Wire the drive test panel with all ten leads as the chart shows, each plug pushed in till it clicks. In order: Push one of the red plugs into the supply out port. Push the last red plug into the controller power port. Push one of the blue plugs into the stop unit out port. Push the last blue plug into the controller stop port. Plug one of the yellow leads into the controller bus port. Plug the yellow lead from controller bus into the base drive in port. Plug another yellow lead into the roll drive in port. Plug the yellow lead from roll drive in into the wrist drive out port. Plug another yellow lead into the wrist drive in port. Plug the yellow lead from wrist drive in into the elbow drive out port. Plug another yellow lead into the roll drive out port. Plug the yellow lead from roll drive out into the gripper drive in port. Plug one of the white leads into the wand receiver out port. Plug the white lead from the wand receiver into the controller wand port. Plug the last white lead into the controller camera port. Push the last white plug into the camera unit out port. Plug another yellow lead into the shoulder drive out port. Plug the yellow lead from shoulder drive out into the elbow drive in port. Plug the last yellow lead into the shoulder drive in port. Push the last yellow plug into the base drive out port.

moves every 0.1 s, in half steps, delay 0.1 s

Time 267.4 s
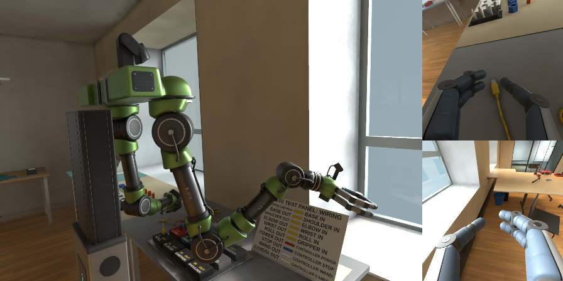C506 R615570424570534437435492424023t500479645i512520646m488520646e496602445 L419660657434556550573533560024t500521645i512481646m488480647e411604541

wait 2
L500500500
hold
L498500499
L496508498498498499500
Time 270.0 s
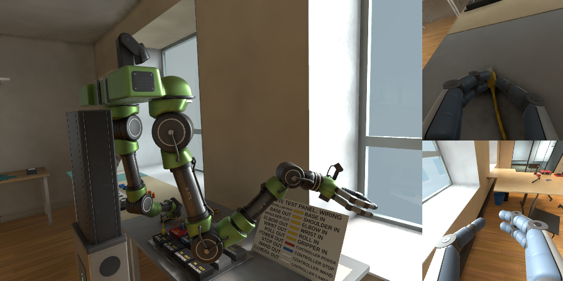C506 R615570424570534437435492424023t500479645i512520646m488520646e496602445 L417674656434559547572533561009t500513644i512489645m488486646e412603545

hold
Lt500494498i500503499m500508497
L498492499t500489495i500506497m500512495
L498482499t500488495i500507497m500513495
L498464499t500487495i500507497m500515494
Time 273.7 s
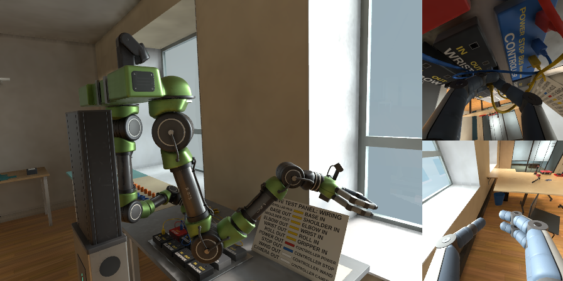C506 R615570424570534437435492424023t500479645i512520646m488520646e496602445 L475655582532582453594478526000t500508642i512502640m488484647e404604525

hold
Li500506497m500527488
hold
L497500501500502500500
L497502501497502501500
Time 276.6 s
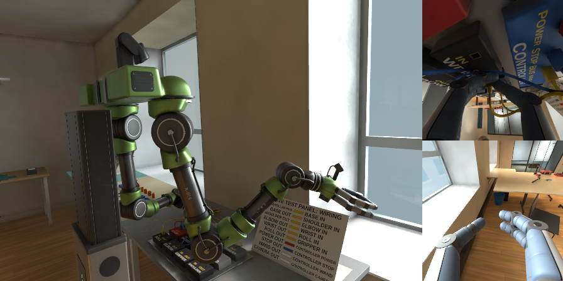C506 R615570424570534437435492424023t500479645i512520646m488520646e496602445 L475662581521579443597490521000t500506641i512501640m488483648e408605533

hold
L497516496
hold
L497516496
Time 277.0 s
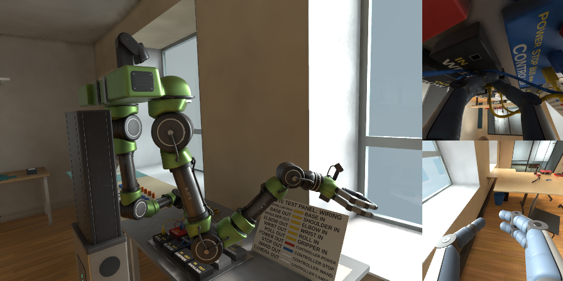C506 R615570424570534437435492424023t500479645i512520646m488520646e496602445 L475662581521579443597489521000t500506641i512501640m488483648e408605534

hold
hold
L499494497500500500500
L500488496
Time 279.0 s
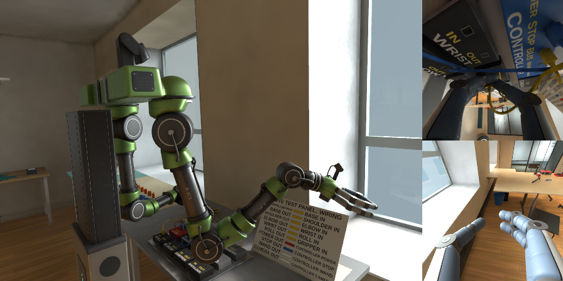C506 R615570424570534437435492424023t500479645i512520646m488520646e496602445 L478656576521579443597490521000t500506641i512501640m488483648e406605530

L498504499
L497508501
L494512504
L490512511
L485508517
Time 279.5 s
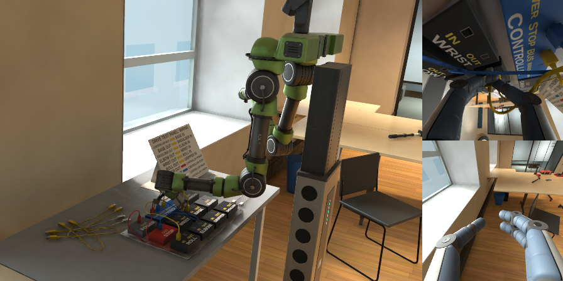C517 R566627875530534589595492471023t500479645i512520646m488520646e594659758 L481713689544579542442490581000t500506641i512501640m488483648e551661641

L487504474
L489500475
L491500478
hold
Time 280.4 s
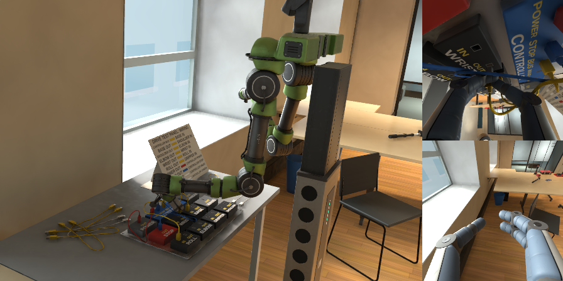C517 R566627875530534589595492471023t500479645i512520646m488520646e594659758 L478715684544579542442490581000t500506641i512501640m488483648e549661641

hold
L497502497500504497500
L495502494502508496500
L491504492505510493500
L491506492505510493500
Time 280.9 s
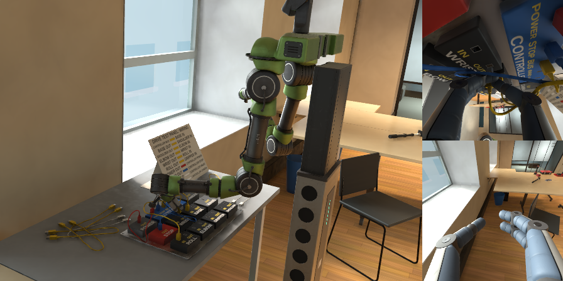C517 R566627875530534589595492471023t500479645i512520646m488520646e594659758 L478715684546579541444490582000t500506641i512501640m488483648e548661641

L496506496
L503506500
L508506503
L510506505
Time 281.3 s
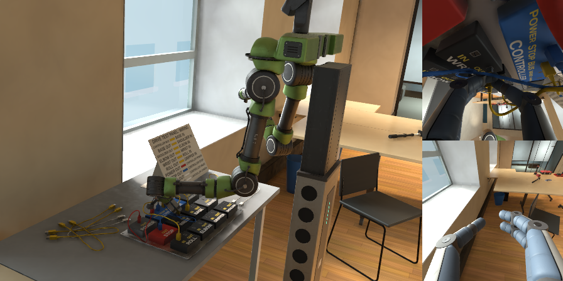C517 R566627875530534589595492471023t500479645i512520646m488520646e594659758 L477716683550577541447490584000t500506641i512501640m488483648e544661642

L510506505
L508506503
hold
L503504500
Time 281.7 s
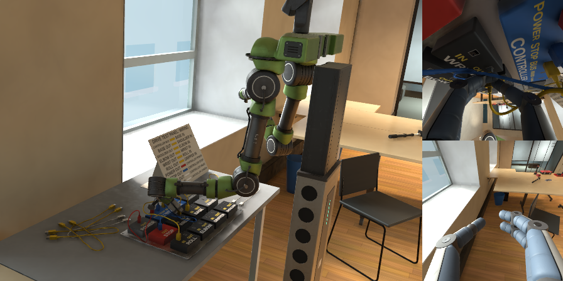C517 R566627875530534589595492471023t500479645i512520646m488520646e595659758 L478717684550577541447490584000t500506641i512501640m488483648e544661642

L501504499
L501506499
hold
L501504499
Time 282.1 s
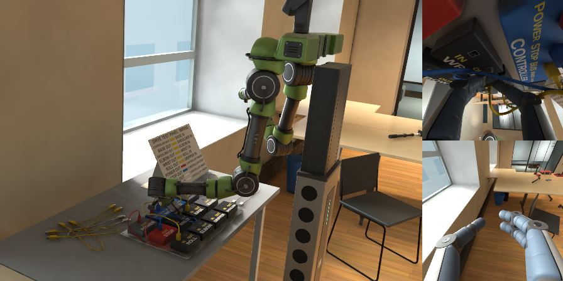C517 R566627875530534589595492471023t500479645i512520646m488520646e594659758 L478717684550577541447490584000t500506641i512501640m488483648e544661642

hold
hold
L501508499
L503516500
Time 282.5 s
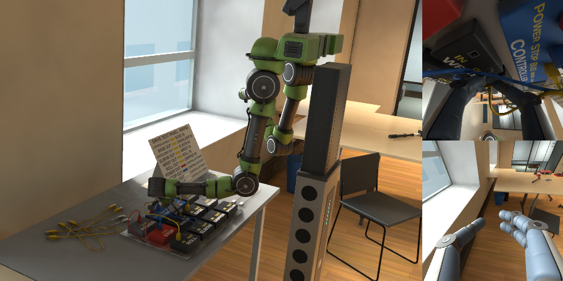C517 R566627875530534589595492471023t500479645i512520646m488520646e594659758 L478717684550577541447490584000t500506641i512501640m488483648e544661642

L503522500
L503520500500502500500
L504520499
L504520499
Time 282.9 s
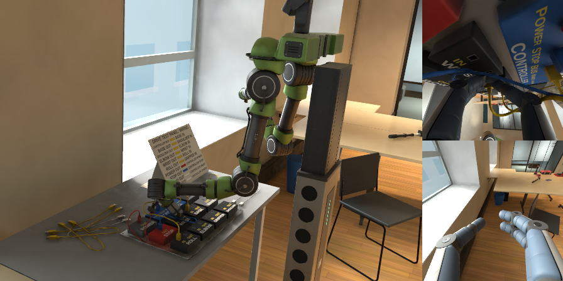C517 R566627875530534589595492471023t500479645i512520646m488520646e594659758 L478719684550577540447490584000t500506641i512501640m488483648e543661642

L503518500500500500500
hold
hold
L504514499
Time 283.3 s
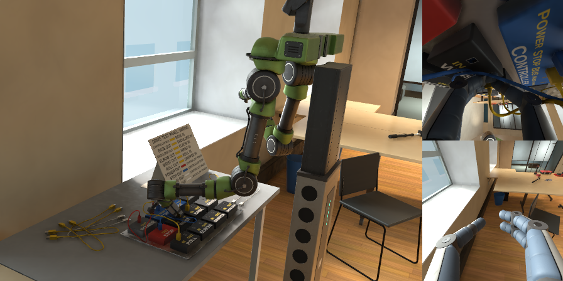C517 R566627875530534589595492471023t500479645i512520646m488520646e594659758 L478720684551576540447490584000t500505641i512501640m488483648e543661642

L504516499
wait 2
L501500499t500483491m500527488
L504500499t500489495i500501500m500522491
Lt500501501i500491504m500511496
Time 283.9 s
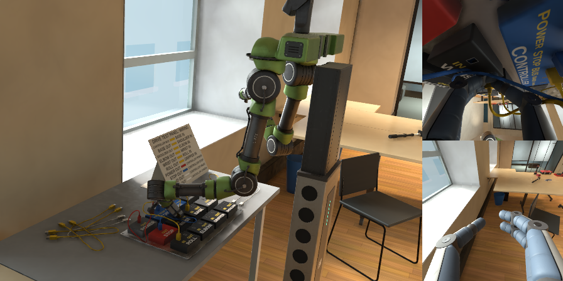C517 R566627875530534589595492471023t500479645i512520646m488520646e594659758 L478720684551576540447491584000t500506641i512501640m488483648e543661642

Lt500511504i500483506m500502498
L502496496t500516504i500479505m500498498
L500490492t500517504i500477505m500497498
L495476483t500508501i500476505
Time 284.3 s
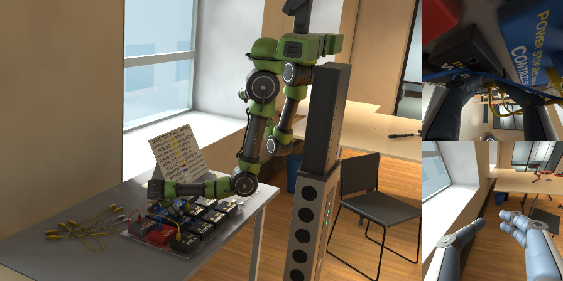C517 R566627875530534589595492471023t500479645i512520646m488520646e594659758 L478720684550577540447491584015t500517645i512490644m488480647e543661642

L489462472t500502500i500485502
L483444466i500491501m500500501
L482426465t500499500i500497501m500501500
L485404471t500499500i500506500m500501500
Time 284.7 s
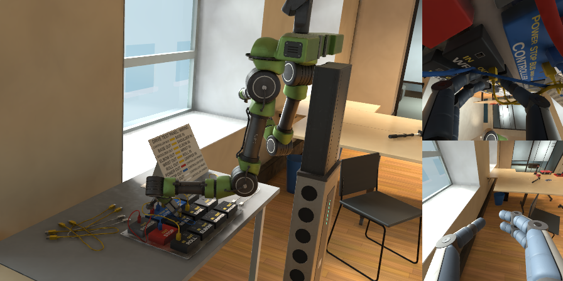C517 R566627875530534589595492471023t500479645i512520646m488520646e594659758 L476714680550577540447490584030t500522645i512471647m488479647e543661641

L490386480i500509499
L492376491499504501500i500508499
L492378500496508504500
L482400510490516509500
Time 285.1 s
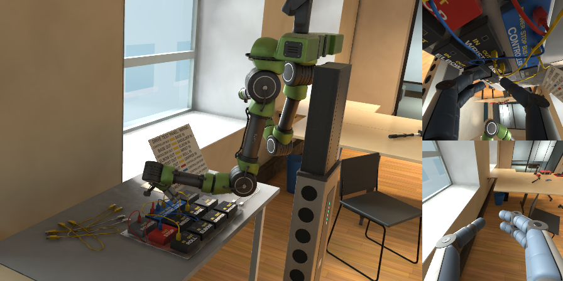C517 R566627875530534589595492471023t500479645i512520646m488520646e594659758 L474696677550577540448490585025t500521645i512478647m488480646e542661641

L470428521485526516500
L459464532480536526500i500501500
L450494540475544533500
L444514545474548540500
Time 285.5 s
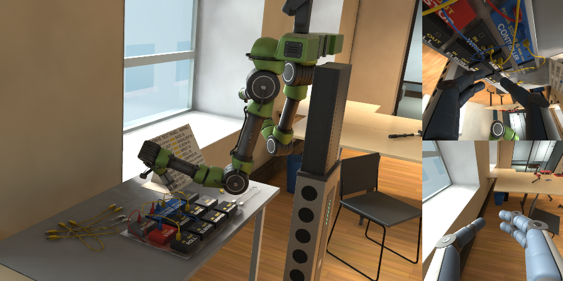C517 R566627875530534589595492471023t500479645i512520646m488520646e594659758 L469686680547585526461493592025t500521645i512480647m488480646e535660642

L439522546475552544500
L439524546478552547500
L441526545480552547500
L444528545483552550500
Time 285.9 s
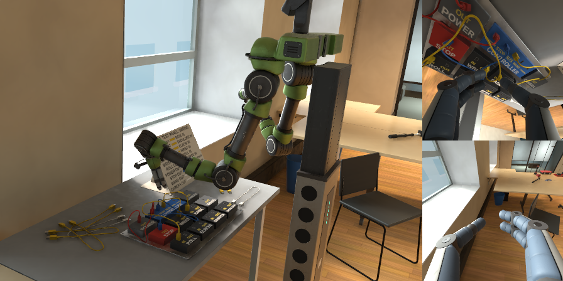C517 R566627875530534589595492471023t500479645i512520646m488520646e594659758 L459690687530595503489501599024t500521645i512480647m488480646e526658647

L444528545486552550500
L445528544490550552500
L444528542493550552500
L445528541496550552500
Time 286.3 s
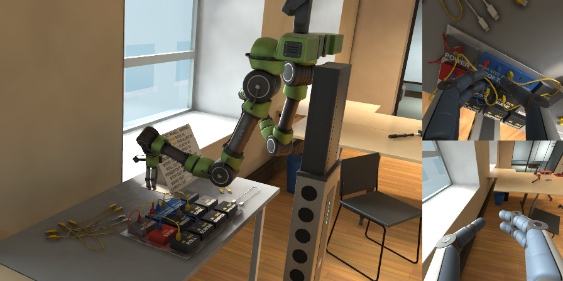C517 R566627875530534589595492471023t500479645i512520646m488520646e595659758 L449694694502600490515509598024t500521645i512480647m488480646e524657651

L444530539498550552500
L445532538501550552500
L445532538504550553500
L447532537508548551500
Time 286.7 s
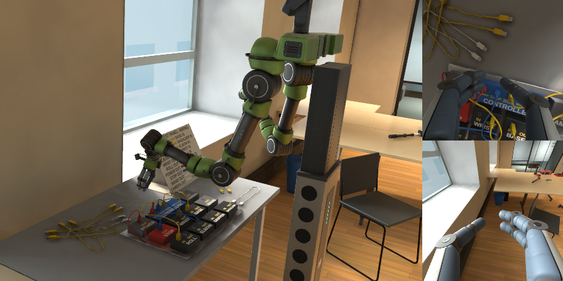C517 R566627875530534589595492471023t500479645i512520646m488520646e595659758 L439699701472596493537518591024t500521645i512480647m488480646e526657653

L446532535511548552500
L446532532516548550500
L443532532518548551500
L443534529523548549500
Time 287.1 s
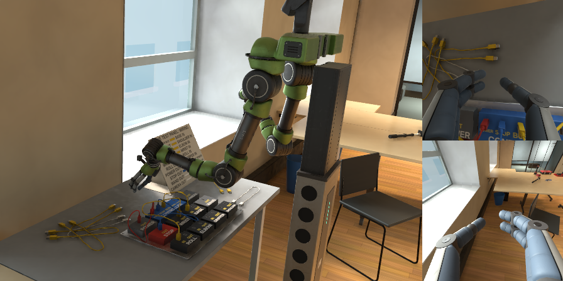C517 R566627875530534589595492471023t500479645i512520646m488520646e595659758 L430704707447584509554525580024t500521645i512480647m488480646e528658652

L443534529524546548500
L447532528525542542500
L452528524522538537500
L462520518520530528500
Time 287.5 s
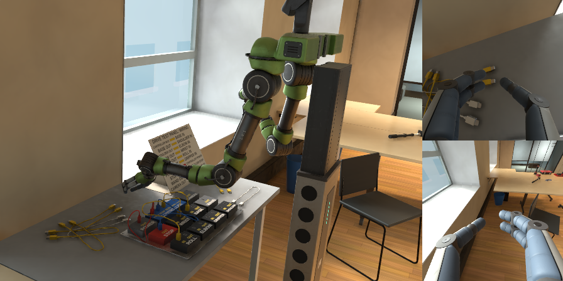C517 R566627875530534589595492471023t500479645i512520646m488520646e595659758 L421710713434567533566531569024t500521645i512480647m488480646e527658651

L472514511516522521500
hold
L494502503
hold
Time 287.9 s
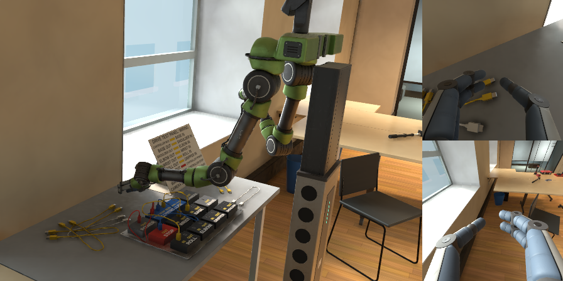C517 R566627875530534589595492471023t500479645i512520646m488520646e595659758 L416712715431556546570533563024t500521645i512480647m488480646e522656651

hold
hold
hold
B502507500
B505518500
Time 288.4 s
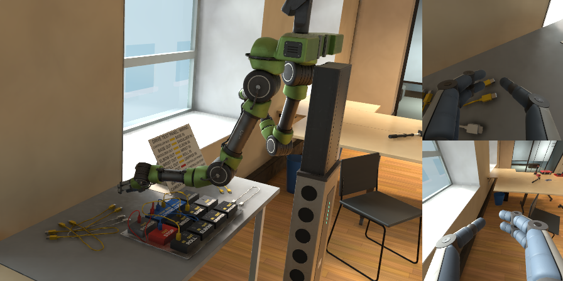C517 R566627875530534589595492471023t500479645i512520646m488520646e595659758 L416712715431556547570533563024t500521645i512480647m488480646e522656651

B508532499
B511543499
B513553498
B515560498
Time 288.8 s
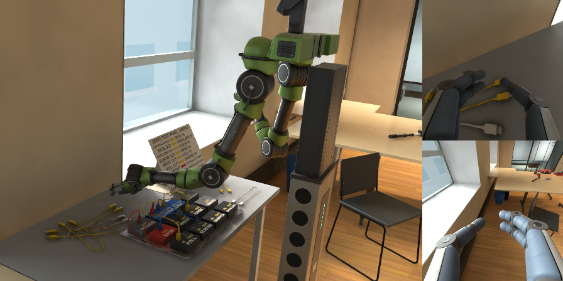C517 R557627865530534589595492471023t500479645i512520646m488520646e587659749 L407712705431556547570533563024t500521645i512480647m488480646e514656642

B516564498
B517564499
B516560499
B514554499
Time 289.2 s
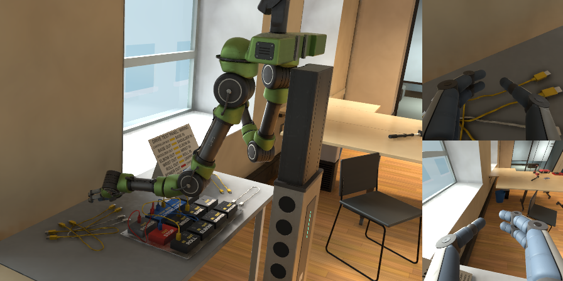C517 R539627844531534589595492470023t500479645i512520646m488520646e569659730 L388712686432556547571533563024t500521645i512480647m488480646e496656623

B512546499
B509536499
B506523499
B502510500
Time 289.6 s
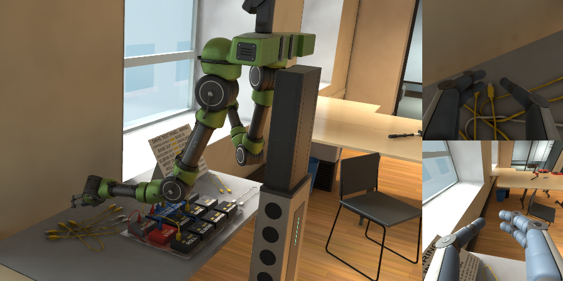C517 R527626830531534589595492470023t500479645i512520646m488520646e556659715 L375712672432556547571533563024t500521645i512480647m488480646e482656609

L507496505
hold
hold
hold
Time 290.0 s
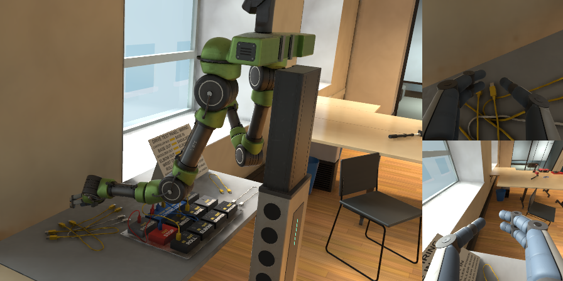C517 R528627831531534589595492470023t500479645i512520646m488520646e554659713 L375712673432556547571533562024t500521645i512480647m488480646e481656607

hold
hold
hold
hold
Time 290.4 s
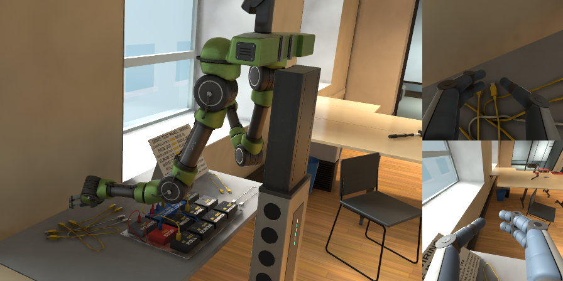C517 R526627830531534589595492470023t500479645i512520646m488520646e554659713 L375712672432556547571533563024t500521645i512480647m488480646e480656607

hold
L499504496
L493510493
L489520488
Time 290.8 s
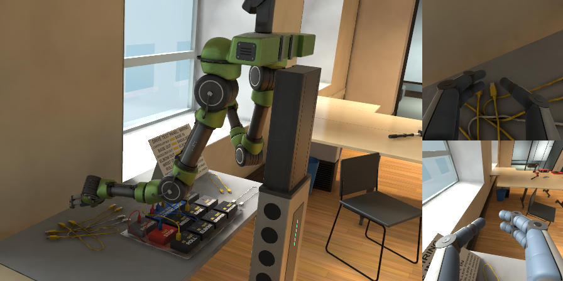C517 R527627830531534589595492470023t500479645i512520646m488520646e554659713 L375712672432556547571533562024t500521645i512480647m488480646e480656607

L488526489
L491528490
L493526493
hold
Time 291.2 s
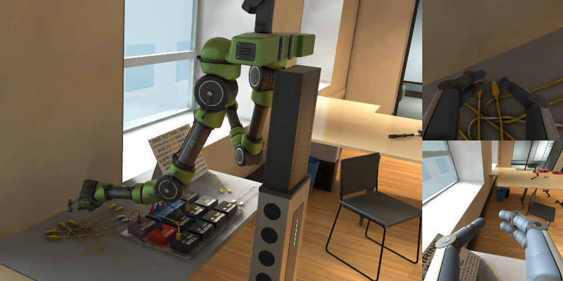C517 R527627830531534589595492470023t500479645i512520646m488520646e554659713 L373716671432556547571533562024t500521645i512480647m488480646e478655607

L500508497
hold
hold
hold
L500508497500502500500
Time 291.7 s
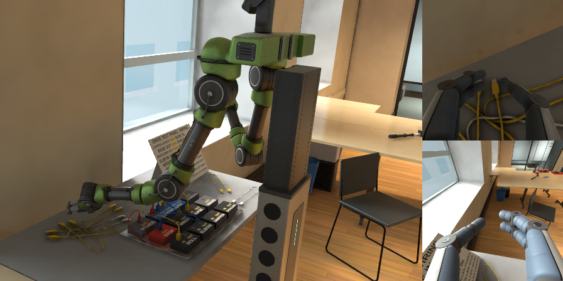C517 R527627830531534589595492470023t500479645i512520646m488520646e554659713 L373718670432556547571533562024t500521645i512480647m488480646e477655607

L496520496
L495536494500504500500
L493550493500506500500
L496554493
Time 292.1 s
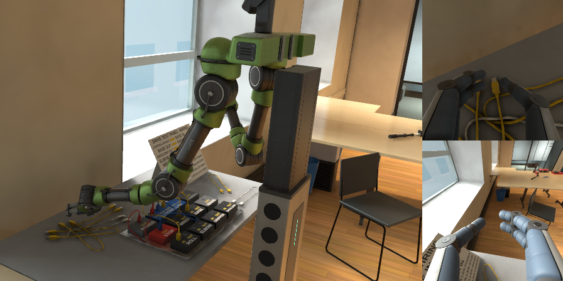C517 R527627830531534589595492470023t500479645i512520646m488520646e554659713 L372722670433556548572533561024t500521645i512480647m488480646e475654608

L497550494t500497500i500502500m500503500
L499540496t500496499i500503499
L500526497t500497500i500503500
L500516497t500498500
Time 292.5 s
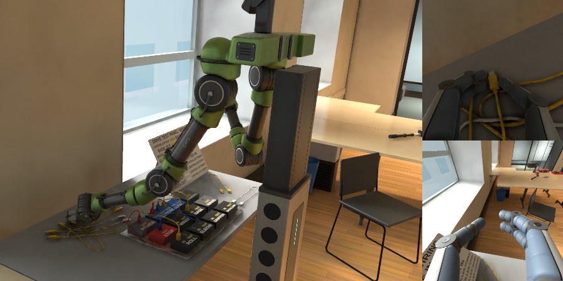C517 R527627830531534589595492470023t500479645i512520646m488520646e554659713 L371730669434556550573533560020t500519645i512482646m488482646e469651609

L501508499t500494498i500505499m500505499
Lt500499500i500501500m500501500
Lt500494498i500505498m500505498
Lt500490496i500508497m500508497
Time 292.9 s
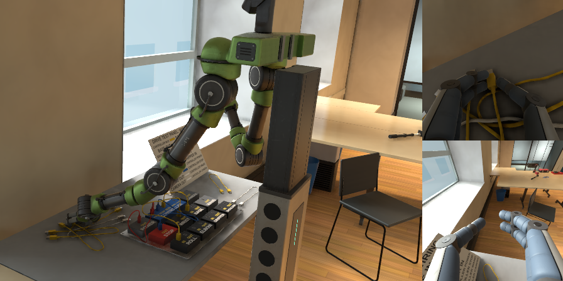C517 R527627830531534589595492470023t500479645i512520646m488520646e554659713 L371731669434556549573533560013t500515644i512485646m488485646e467650609

Lt500495498i500505498m500505498
Lt500498500i500501500m500504500
Li500499501
Lm500504499
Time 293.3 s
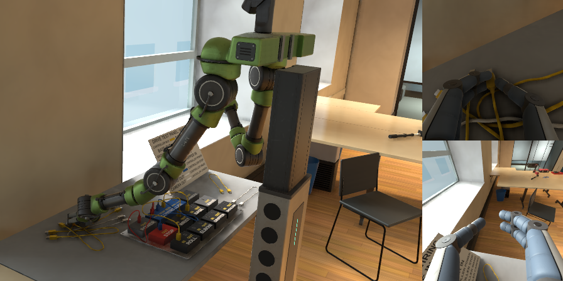C517 R527627830531534589595492470023t500479645i512520646m488520646e554659713 L371731669434556549573533560008t500512644i512490644m488485646e467650609

Lt500497499i500501500m500505498
hold
hold
L503494503m500505499
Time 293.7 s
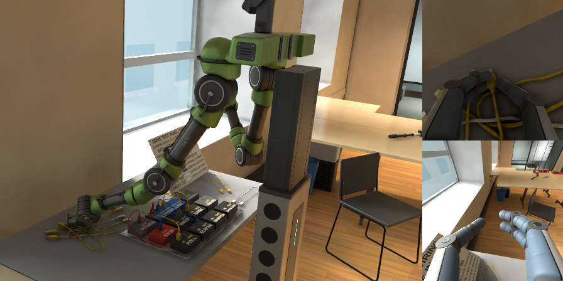C517 R527627830531534589595492470023t500479645i512520646m488520646e554659713 L371731669434556549573533560008t500513644i512490645m488485646e467650609

L507486510t500493497i500503499m500508497
L514478525t500491497i500505499m500509497
L520474541t500491496m500510496
L529470563i500503499
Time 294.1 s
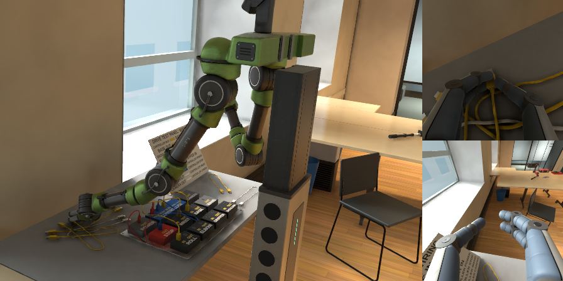C517 R527627830531534589595492470023t500479645i512520646m488520646e554659713 L372729671434556549573533560005t500511643i512493644m488485646e468651610

L534470580t500492497i500502499m500511496
L540476596m500512496
L542480604
L546484609
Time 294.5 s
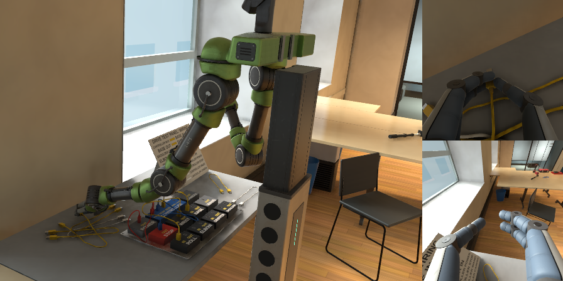C517 R527627830531534589595492470023t500479645i512520646m488520646e554659713 L377726684434556549573533560003t500510643i512495643m488484647e473653612

L546482609
L544474600
L539460589
L532436566501498501500
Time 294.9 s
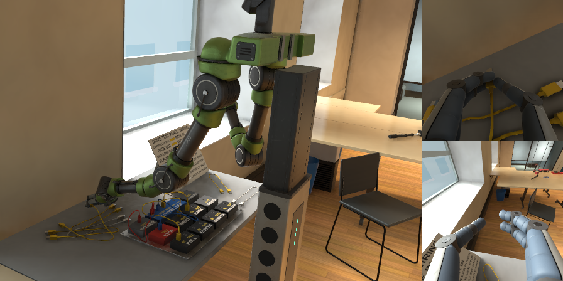C517 R527627830531534589595492470023t500479645i512520646m488520646e554659713 L384723701433556549573533560003t500510643i512496643m488484647e475652618

L526410547503494503500
L518386524504486504500
L514366509505478506500
L513358499507470507500
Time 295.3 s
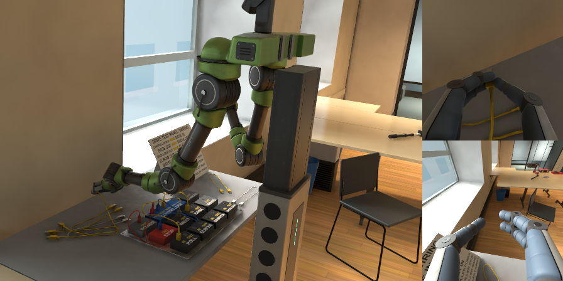C517 R527627831531534589595492470023t500479645i512520646m488520646e554659713 L387709709431555547569534564003t500510643i512496643m488484647e480654619

L513352494505464509500t500490496i500503499m500516494
R500498497 L515350492507458510500t500488494i500505498m500518493
L515350492505456512500t500485493i500506497m500520492
L515350492506456513500t500483491i500507497m500523490
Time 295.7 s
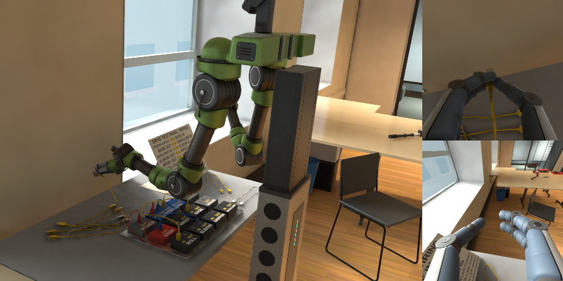C517 R527627830531534589595492470023t500479645i512520646m488520646e554659713 L389686708421551534555535576001t500509643i512498642m488484647e487656617

L515352492505456512500t500482490i500507496m500525489
L516352491504456513500t500484491i500506497m500524489
L516352491502458511500t500486493i500504498m500523490
L519352488502460511500t500485493i500504498m500524489
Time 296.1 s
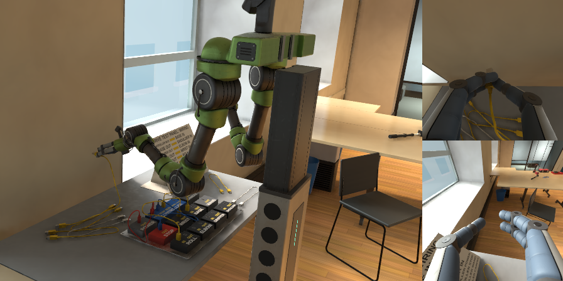C517 R527627830531534589595492470023t500479645i512520646m488520646e554659713 L391663707412545515533536587000t500507642i512500641m488484647e489656619

L522352486502460511500t500486494m500524490
L525354483501462510500t500485493m500524489
L525352483501462510500t500482491i500506497m500526488
L525352483499464511500t500481489i500507496m500528487
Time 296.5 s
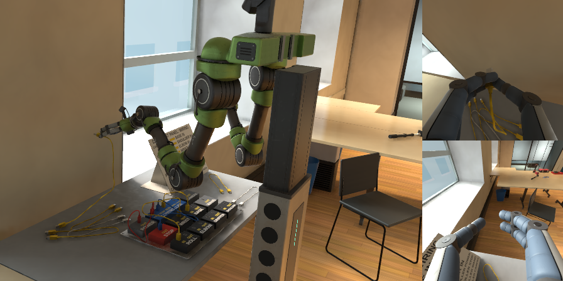C517 R527627831531534589595492470023t500479645i512520646m488520646e554659713 L394640705408539497512537592000t500508643i512500641m488483647e487654627

L527354482498464510500t500481490i500508496
L527354482498464510500
L527354482498464510500
L527354482498464510500
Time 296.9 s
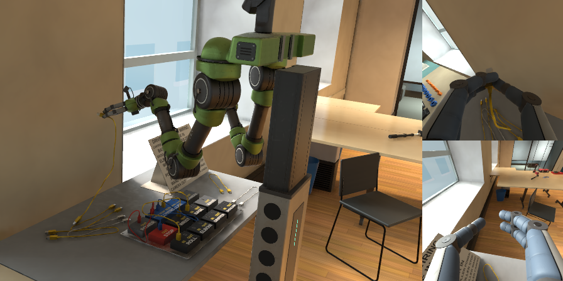C517 R527627831531534589595492470023t500479645i512520646m488520646e554659713 L398617702408534479493537592000t500507642i512501641m488483647e484648638

L525354480497464508500
L525354483497464508500
L524356482497464508500t500487494i500503499m500525489
L522366483497468508500t500493497i500499501m500520492
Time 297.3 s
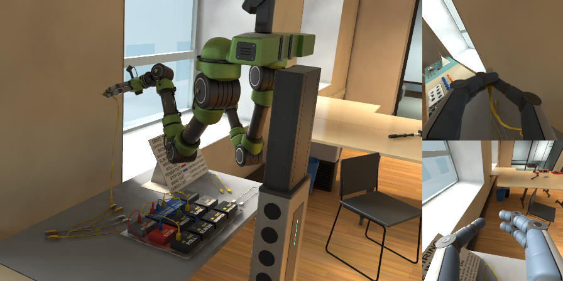C517 R527627831531534589595492470023t500479645i512520646m488520646e554659713 L402594699413529461473538589000t500507642i512501641m488483647e481638652

L521380484495472507500t500496499i500496502m500518493
L518406487497478505500i500497501
L513432488498484504500t500494498m500517494
L508460491500490503500
